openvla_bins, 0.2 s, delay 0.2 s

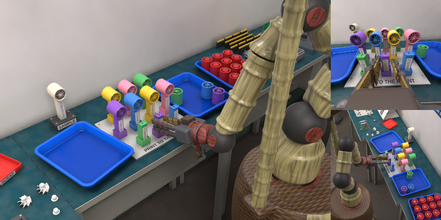R -11 43 1304, -63 -15 76, 75 -38 54, 35. Base. Camera 1660, -1 -82 -58

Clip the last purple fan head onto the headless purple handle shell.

136 121 111 126 131 127 67 128 128 128
